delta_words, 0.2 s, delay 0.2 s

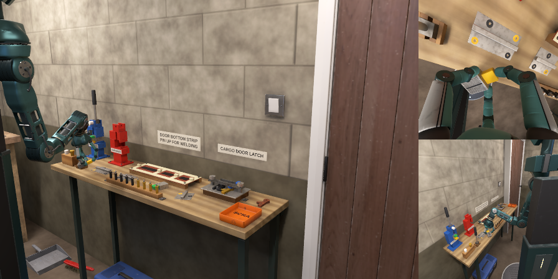R -622 500 1677, 21 97 11, 71 -7 -70, 37, tips 0 -28 152, 20 11 151, -27 15 152. Base. Camera 577, 0 23 97, 100 1 0

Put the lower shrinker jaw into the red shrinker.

R right 5 up 3 away 7 ccw 14 tipright 12 close 15t499517493i495501499m517480489 B500500500
